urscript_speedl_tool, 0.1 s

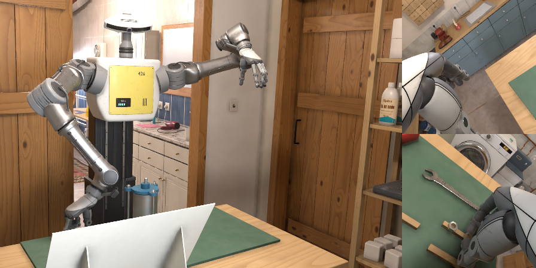R -400 610 1405, 0 100 0, -82 0 -57, 1, tips 18 38 122, 19 63 124, 7 49 67, -11 47 60. L 202 73 1780, 0 100 0, -56 0 83, 104, tips 9 10 133, 25 -112 135, 7 -113 135, -11 -113 131. Base. Camera 626, 1 16 99, 100 -4 0

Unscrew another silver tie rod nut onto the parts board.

speedl(in_tool([0.000, 0.000, 0.000, 0.00, 0.00, 0.00]), a=5) # right
rq_move(254) # right
set_thumb([0.005, -0.035, 0.010]) # right
set_index([-0.005, 0.035, 0.010]) # right
set_middle([0.000, 0.000, 0.000]) # right
set_ring([0.000, 0.000, 0.000]) # right
speedl(in_tool([0.000, 0.000, 0.000, 0.00, 0.00, 0.00]), a=5) # left
rq_move(0) # left
set_thumb([0.000, 0.000, 0.000]) # left
set_index([0.000, 0.000, 0.000]) # left
set_middle([0.000, 0.000, 0.000]) # left
set_ring([0.000, 0.000, 0.000]) # left
set_base([0.000, 0.000, 0.00])
